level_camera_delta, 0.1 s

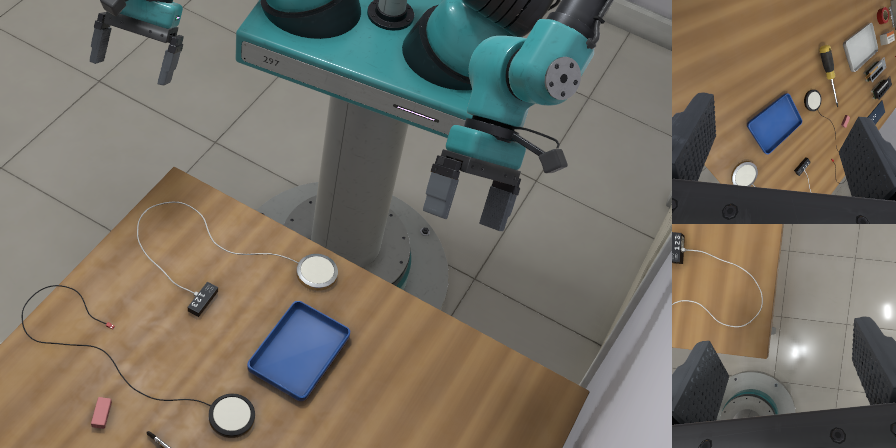R -199 1040 1082, -21 81 -55, -96 -7 26, 94. L 265 977 791, -21 70 -69, -83 -50 -26, 94. Camera 1278, 8 79 61, 100 -10 0

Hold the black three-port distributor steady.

hold
